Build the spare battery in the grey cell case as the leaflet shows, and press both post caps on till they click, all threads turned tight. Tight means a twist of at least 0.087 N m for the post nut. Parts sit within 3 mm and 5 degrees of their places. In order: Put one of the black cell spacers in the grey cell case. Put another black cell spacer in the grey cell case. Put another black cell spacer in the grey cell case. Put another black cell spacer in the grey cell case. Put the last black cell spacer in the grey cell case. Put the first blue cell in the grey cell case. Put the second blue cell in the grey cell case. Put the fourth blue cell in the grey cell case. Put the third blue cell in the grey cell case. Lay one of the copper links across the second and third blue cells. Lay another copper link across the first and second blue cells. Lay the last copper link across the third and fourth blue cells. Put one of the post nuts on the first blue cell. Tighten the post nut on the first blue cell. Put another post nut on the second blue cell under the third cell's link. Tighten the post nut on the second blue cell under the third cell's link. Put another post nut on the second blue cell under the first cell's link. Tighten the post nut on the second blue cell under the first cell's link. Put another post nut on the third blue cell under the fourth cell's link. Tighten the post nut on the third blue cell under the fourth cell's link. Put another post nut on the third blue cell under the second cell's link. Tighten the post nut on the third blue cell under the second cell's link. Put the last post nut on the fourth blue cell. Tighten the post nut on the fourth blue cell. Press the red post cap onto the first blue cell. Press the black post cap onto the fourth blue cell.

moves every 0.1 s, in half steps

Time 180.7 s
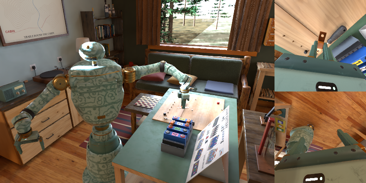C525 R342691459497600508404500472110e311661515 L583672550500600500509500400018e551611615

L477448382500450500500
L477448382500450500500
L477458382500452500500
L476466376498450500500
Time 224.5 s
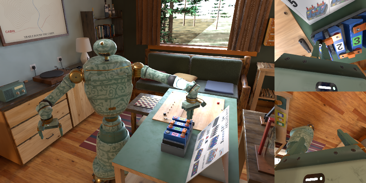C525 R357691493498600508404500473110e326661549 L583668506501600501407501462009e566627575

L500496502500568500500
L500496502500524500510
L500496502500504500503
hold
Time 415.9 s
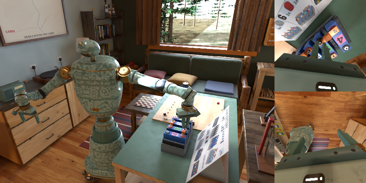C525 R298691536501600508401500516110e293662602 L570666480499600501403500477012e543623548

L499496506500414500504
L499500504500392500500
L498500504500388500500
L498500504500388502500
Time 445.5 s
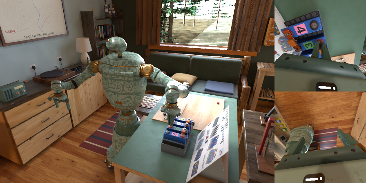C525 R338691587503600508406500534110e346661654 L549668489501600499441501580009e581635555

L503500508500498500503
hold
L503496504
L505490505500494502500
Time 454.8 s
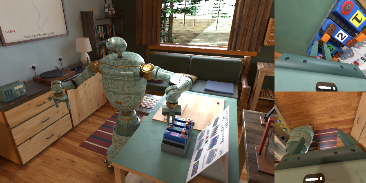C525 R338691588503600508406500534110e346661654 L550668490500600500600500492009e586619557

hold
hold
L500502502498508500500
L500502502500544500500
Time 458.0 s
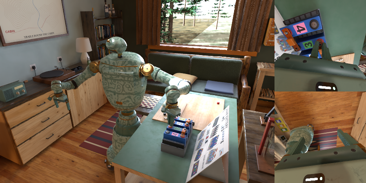C525 R338691588503600508406500534110e346661654 L550668489500600500439500580012e584628556

hold
L503494504
L503486504500492500500
L501488504500456500500
L501498504500416500504
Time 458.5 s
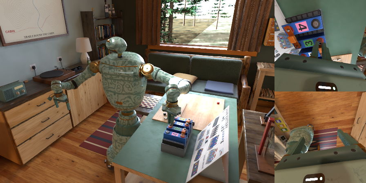C525 R338691588503600508406500534110e346661654 L549666489501600500430500571012e584626556

L501502504498396500500
L501502504498394502500
L503502504500392502500
L503502504500392502500
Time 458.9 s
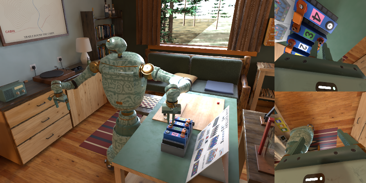C525 R338691588503600508406500534110e346661654 L550666489501600500400501503016e585623556

L501502504500392500500
L501502504500392500500
L501502504500392500500
L501502504500392500500
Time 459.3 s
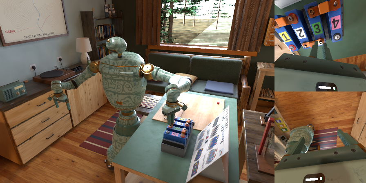C525 R338691588503600508406500534110e346661654 L549666489500600501427501432016e585622556

L501502504500390500500
L501502504500392500500
L502502502498392500500
L502502502498392500500
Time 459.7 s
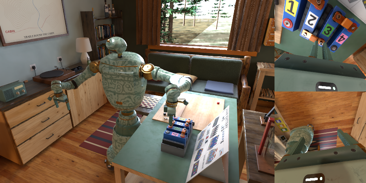C525 R338691588503600508406500534110e346661654 L549666489500600501497501400016e586620556

L501502504500392502500
L499502504500392502500
L501500504500394500500
L501502504500392500500
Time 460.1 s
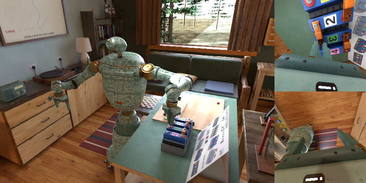C525 R338691588503600508406500534110e346661654 L549666490500600500568500427016e586619557

L502502502500390502500
L502502502500398502500
L501510504500430500500
L501516504500464500500
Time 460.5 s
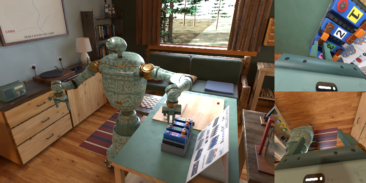C525 R338691588503600508406500534110e346661654 L550666490500600500599500486016e586618557

L500514502500488500500
hold
L501502504
L501502504500500500484
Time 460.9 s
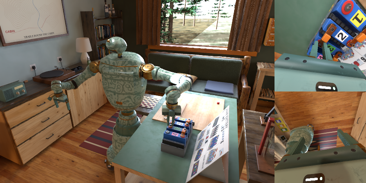C525 R338691588503600508406500534110e346661654 L549668489500600500600500492016e586619557

hold
hold
hold
L501502504500508502500
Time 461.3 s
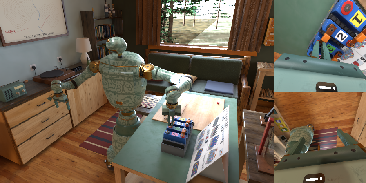C525 R338691588503600508406500534110e346661654 L550668489500600500600500492009e586619557

L501502504500544502500
L501502504500584500500
L499502504498606500500
L499502504500608500500
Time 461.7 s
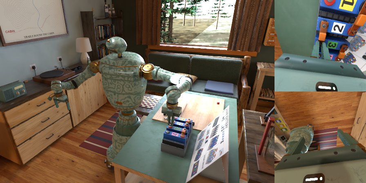C525 R338691587503600508406500534110e346661654 L550668489500600500583500445009e586619557

L499502504500610500500
L498502504500612500500
L497502506500610500500
L497502506500610502500
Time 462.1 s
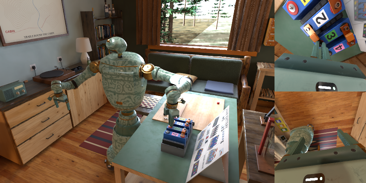C525 R338691587503600508406500534110e346661654 L550668489501600500519500402009e586620557

L497502508502608502500
L497502508502610500500
L497502508500612500500
L497502508502610502500
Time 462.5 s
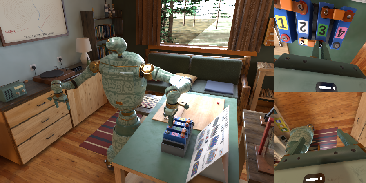C525 R338691587503600508406500534110e346661654 L550668489501600500443501418009e586622556

L499502510502610502500
L499502510502610500500
L499502510500610500500
L499502508502610500500
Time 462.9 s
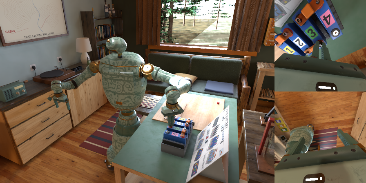C525 R338691587503600508406500535110e346661654 L550668489501600499401501483009e585623556

L499502508502610500500
L501502508502608500500
L501502508500610500500
L503502508500604500500
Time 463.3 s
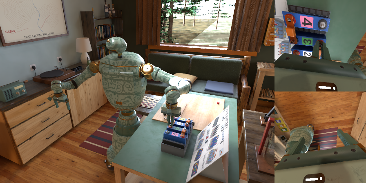C525 R338691587503600508406500534110e346661654 L549668489500600499419501558009e585626556

L503502508502566500500
L505502507502526500510
L505502507500504500503
hold
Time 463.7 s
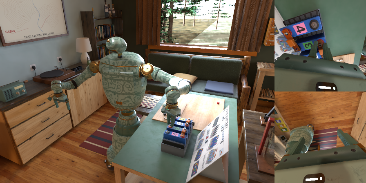C525 R338691588503600508406500534110e346661654 L550668489500600499440501580012e585627556

L501502504
hold
hold
hold
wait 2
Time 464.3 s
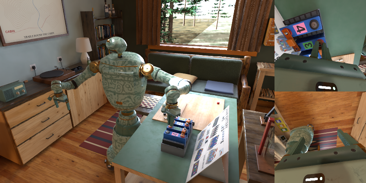C525 R338691588503600508406500534110e346661654 L549668489500600500439501579012e585627556

L503492504
L503484504500492500500
L503488504500456500500
L501496504500416500503
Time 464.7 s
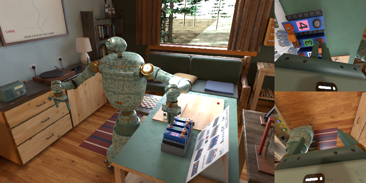C525 R338691588503600508406500534110e346661654 L549666489501600500424501565012e585626556

L501500504500396502500
L503502504500392502500
L503502504500394500500
L501502504500392500500
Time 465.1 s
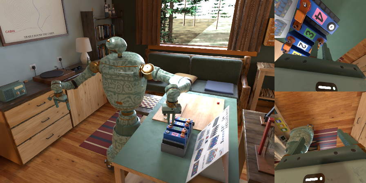C525 R338691588503600508406500534110e346661654 L549665489501600501400501493015e585623556

L501502504498392500500
L501502504498394500500
L501502504500392500500
L501502504500392500500
